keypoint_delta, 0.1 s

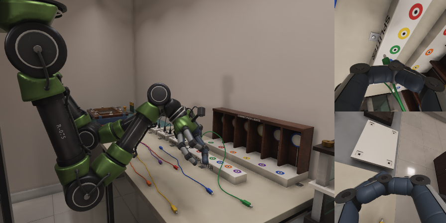R 94 243 571, 32 57 -76, -70 -40 -59, 0, tips 0 -11 146, 12 -22 97, -12 24 146. L 137 314 939, 48 88 1, 63 -35 70, 0, tips 0 8 144, 12 21 98, -12 -12 143. Base. Camera 419, 0 19 98, 100 0 0

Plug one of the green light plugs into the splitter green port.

R500500500500500500500500500i500500500m500500500 L531528512522487485524487483t500484492i500500500m500522488 B500500500
